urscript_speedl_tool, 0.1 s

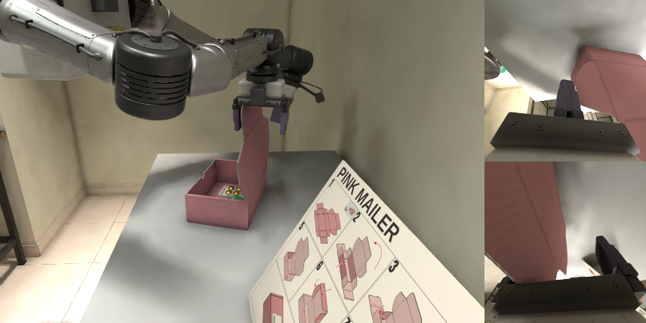R 42 241 791, -1 100 0, 97 1 -25, 94. L 103 294 1036, -28 95 -9, -20 -16 -97, 0. Base. Camera 483, 0 38 92, 100 0 0

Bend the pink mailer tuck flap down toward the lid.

speedl(in_tool([0.001, -0.127, 0.069, -0.10, 0.04, -0.03]), a=5) # right
rq_move(1) # right
speedl(in_tool([0.000, 0.000, 0.000, 0.00, 0.00, 0.00]), a=5) # left
rq_move(255) # left
set_base([0.000, 0.000, 0.00])
